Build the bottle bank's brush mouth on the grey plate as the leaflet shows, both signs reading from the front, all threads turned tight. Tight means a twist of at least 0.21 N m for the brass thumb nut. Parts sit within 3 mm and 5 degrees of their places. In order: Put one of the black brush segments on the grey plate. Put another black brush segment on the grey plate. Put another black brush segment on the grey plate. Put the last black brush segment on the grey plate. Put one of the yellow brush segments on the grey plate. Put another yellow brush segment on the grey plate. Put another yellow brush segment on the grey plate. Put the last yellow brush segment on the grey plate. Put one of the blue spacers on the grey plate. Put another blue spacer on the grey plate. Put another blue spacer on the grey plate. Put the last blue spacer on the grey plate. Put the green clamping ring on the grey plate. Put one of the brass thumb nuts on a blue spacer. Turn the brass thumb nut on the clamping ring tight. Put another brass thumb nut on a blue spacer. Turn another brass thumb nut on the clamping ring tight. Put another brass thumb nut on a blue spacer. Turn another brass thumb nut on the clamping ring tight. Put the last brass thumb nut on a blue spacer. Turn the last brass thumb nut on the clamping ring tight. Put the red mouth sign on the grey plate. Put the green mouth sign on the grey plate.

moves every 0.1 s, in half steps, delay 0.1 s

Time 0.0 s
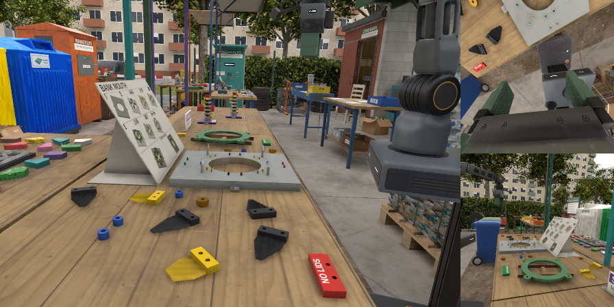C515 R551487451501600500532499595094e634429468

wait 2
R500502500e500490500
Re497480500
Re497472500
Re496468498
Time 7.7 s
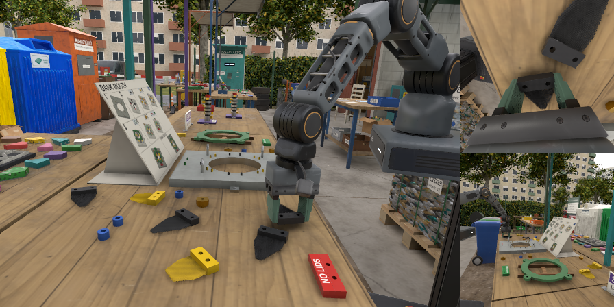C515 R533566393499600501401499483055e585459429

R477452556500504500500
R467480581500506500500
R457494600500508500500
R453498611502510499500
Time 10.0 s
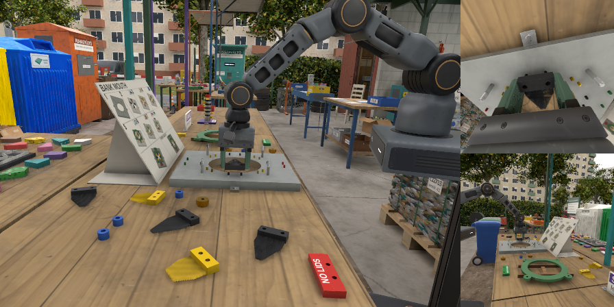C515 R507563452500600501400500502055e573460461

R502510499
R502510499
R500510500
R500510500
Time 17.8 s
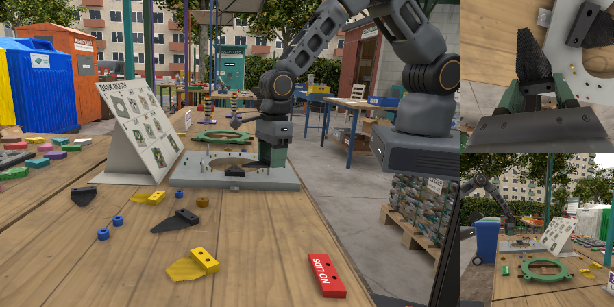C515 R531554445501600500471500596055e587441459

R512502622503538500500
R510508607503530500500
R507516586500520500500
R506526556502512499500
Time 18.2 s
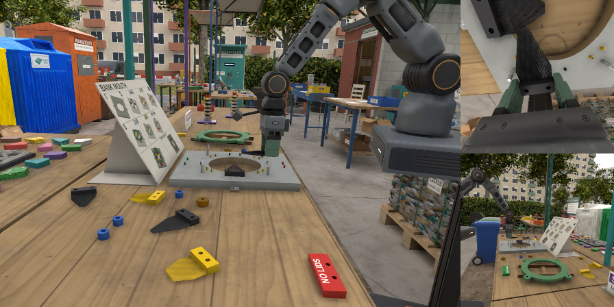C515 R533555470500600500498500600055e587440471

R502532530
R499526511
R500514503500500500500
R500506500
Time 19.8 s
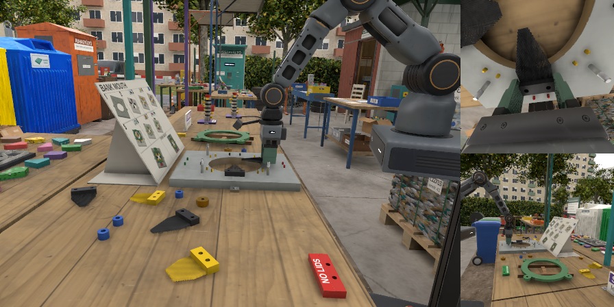C515 R534564476501600501502499600055e583444473

R498510501
R500510500
R500508500
R500508500
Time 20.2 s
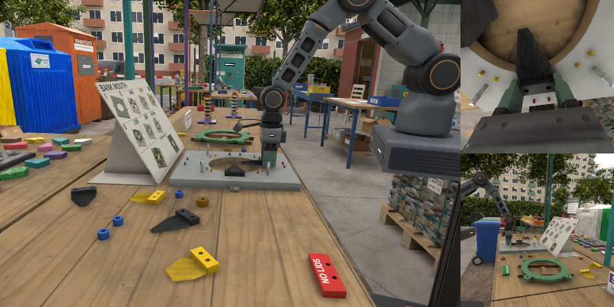C515 R534566476501600501503499600055e582446473

R500506500
R500504500
hold
hold
R500500500500500500500
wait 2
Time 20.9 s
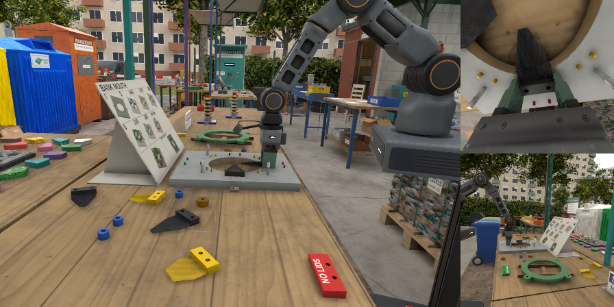C515 R534566476501600501503499600055e581446473

hold
R500500500500500500510
R500500500500500500508
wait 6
R500486500
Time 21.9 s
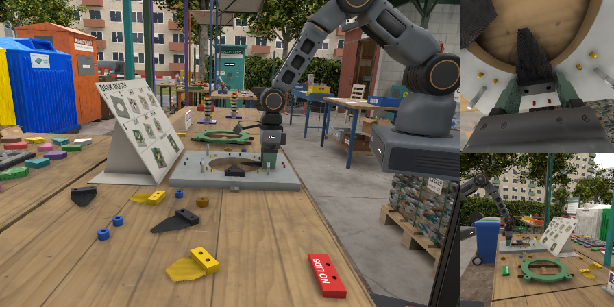C515 R534567476501600501503499600063e581446473

R501470502500500500507
R504446505
R508434512
R519452531500504500500
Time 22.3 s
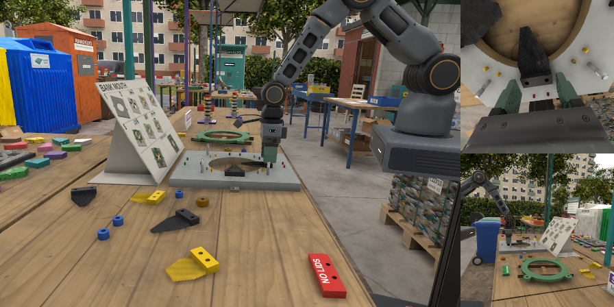C515 R534556477500600501503499600063e587439473

R531480555499510498500
R543496579499514498500
R551500593500516500500
R547500586500516500500
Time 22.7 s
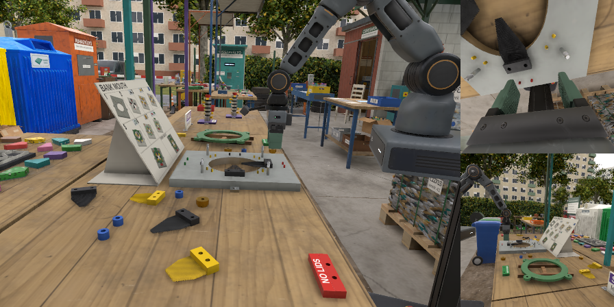C515 R542553490501600500511500599070e593435481

R539500567500512500500
R524500540
R511500519502504499500
hold
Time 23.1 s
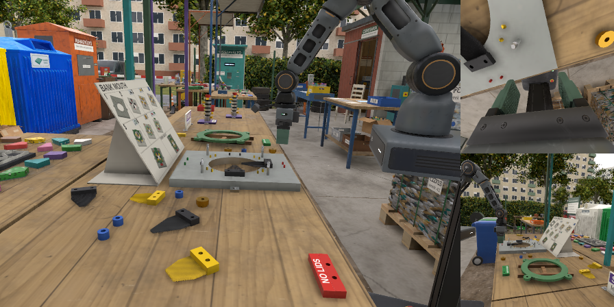C515 R549553503501600500518500598070e595434486

hold
hold
hold
B502500504
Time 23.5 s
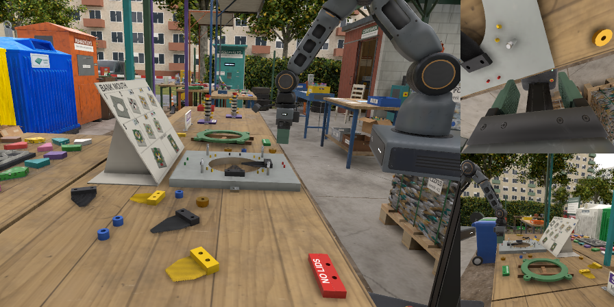C515 R549553503501600500519500598070e595434486

B506500512
B511500523
B516500532
B520501540
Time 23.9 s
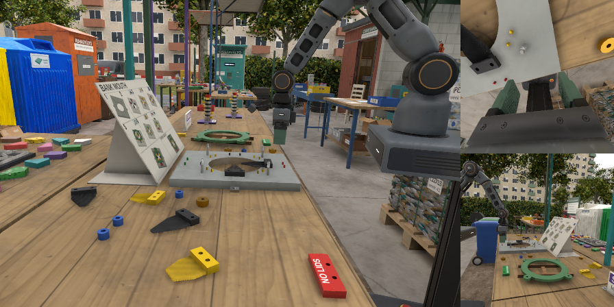C515 R542553498501600500513500599070e590434484

B523501547
R499500498 B527501554
R499500498500498500500 B530502559
B533502566
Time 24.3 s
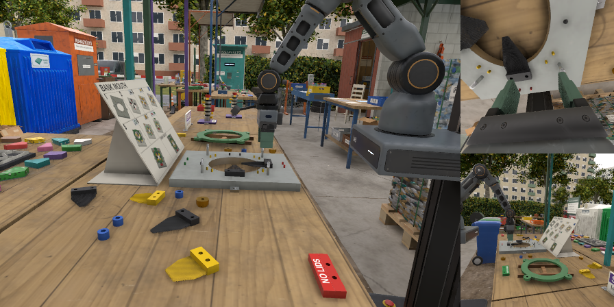C515 R527553481501600500496500600070e576434475

B535502569
B538503573
B539503578
R500500497 B540503579
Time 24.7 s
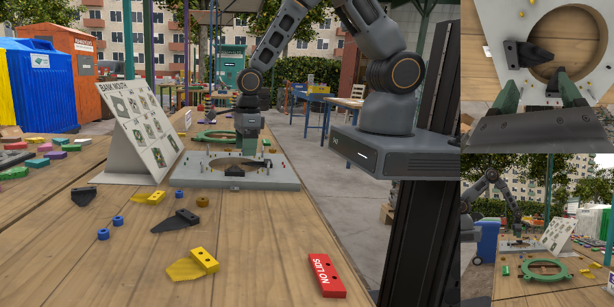C515 R509553451501600501470500596070e560434460

B540503578
B541503579
B540503579
B539503577
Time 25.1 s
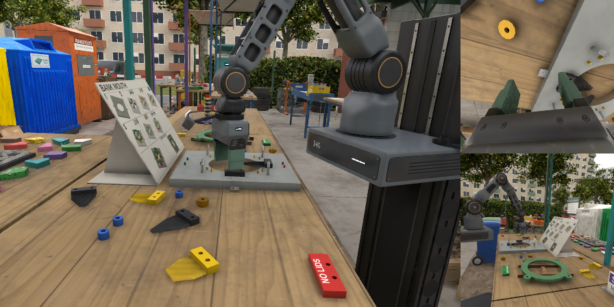C515 R500553422501600501451500587070e546434440

B538503574
B536503569
B533503564
R501500502 B530502558
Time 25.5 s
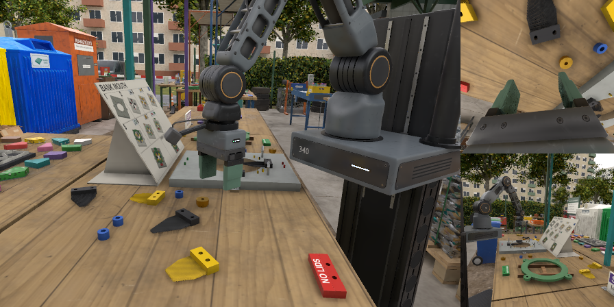C515 R498553389500600501431500572070e539434419

B527502551
R498500501 B523502545
B519502538
B515501529
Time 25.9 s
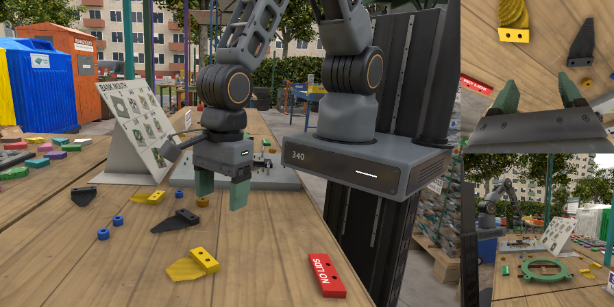C515 R499553372500600501423499563070e536434405

B511501521
R498500501 B507501513
R500500503
hold
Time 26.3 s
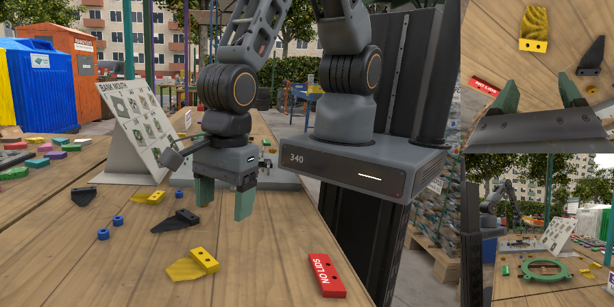C515 R500553367500600501420499560070e536434401

hold
hold
hold
hold
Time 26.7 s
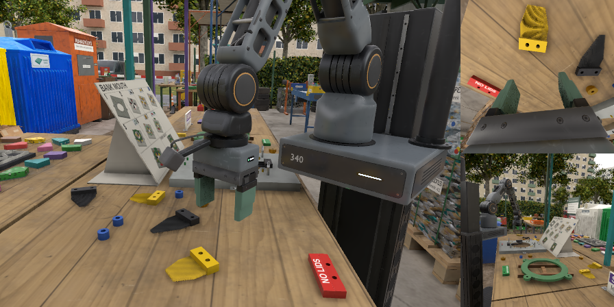C515 R500553367500600501420500560070e536434401

B500500500
R498500504
R492500512500502500500
R479500531500506500500
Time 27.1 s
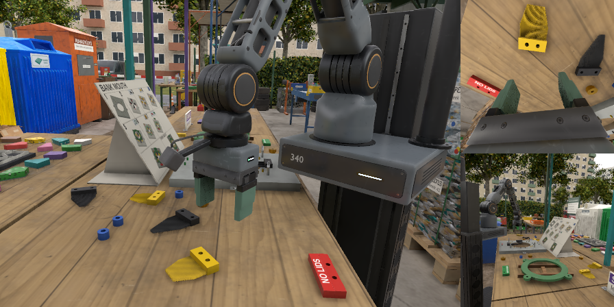C515 R499553368500600501420500561070e535434402

R465500551500510500500
R449500573500514500500
R442502586500516500500
R445512584500516500500
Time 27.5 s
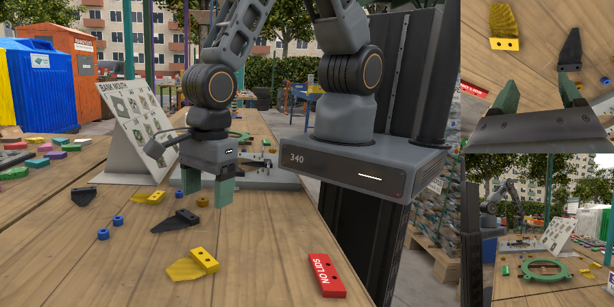C515 R489554383500600501427500568070e530434409

R455526570501514502500
R470540544501510502500
R484548521
R494538508
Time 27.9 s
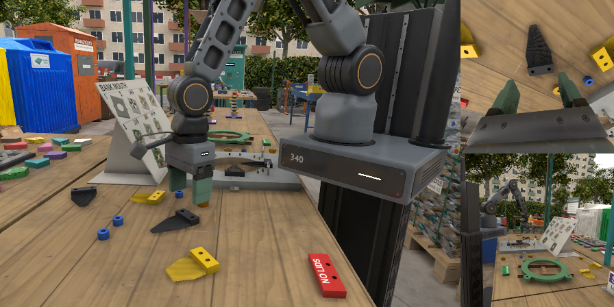C515 R482562394500600501432500573070e522439413

R497522503
R500510500
R500506500
hold
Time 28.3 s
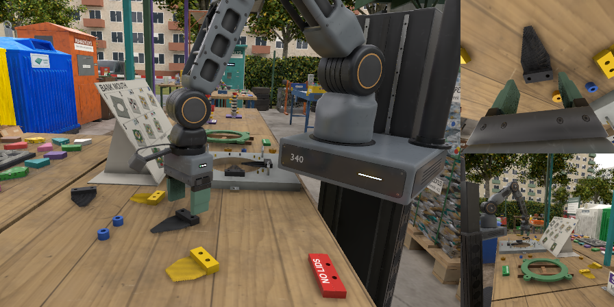C515 R482565394500600501432499573070e520441412

R500500500
hold
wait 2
R498508501
R498516501
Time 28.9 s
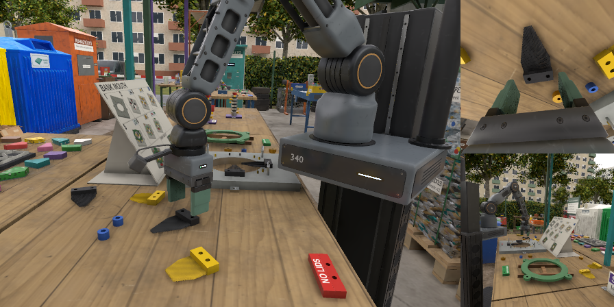C515 R482566394500600501432499573070e520441412

R498524501
R500530503
R498526501
R500518500
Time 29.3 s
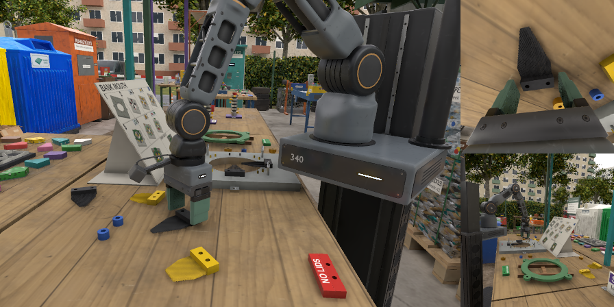C515 R481572394500600501432499573070e516445411

hold
R500502500
R500500500500500500476
hold
R500500500
hold
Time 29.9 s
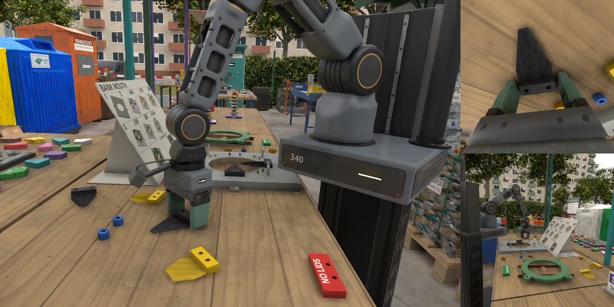C515 R481572394500600501432499573070e516446410

hold
hold
hold
hold
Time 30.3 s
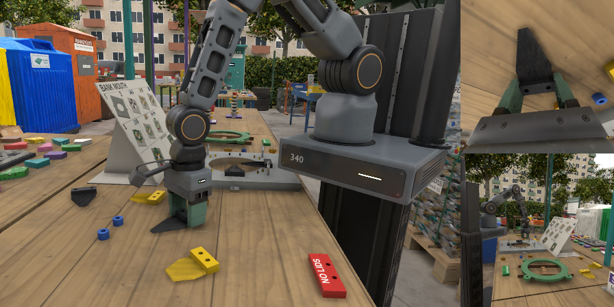C515 R481572394500600501432499573055e516446410

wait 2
R501486502
R503468503
R510446515
R520436533500496500500
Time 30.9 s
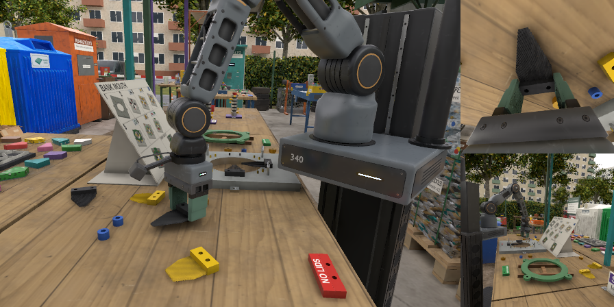C515 R482566396500600501432499573055e520441413

R537454558500492500500
R549482582502490499500
R553498599502486499500
R555500611502480499500
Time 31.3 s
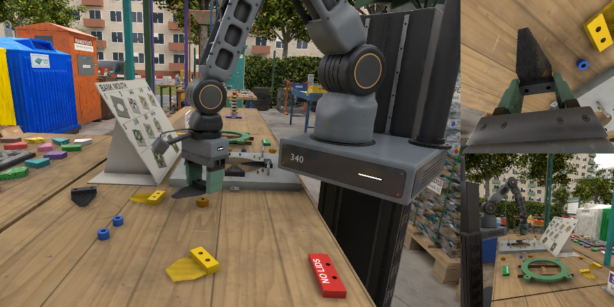C515 R492559412500600501426500568055e526432423

R553500618502472499500
R547500620501468502500
R541502622501464502500
R537502626503460500500
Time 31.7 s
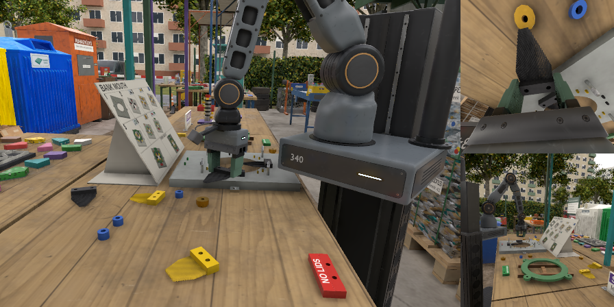C515 R502559439500600500412500548055e529428438

R530500627503460500500
R525500628502460499500
R520500631502464499500
R514500630503468500500
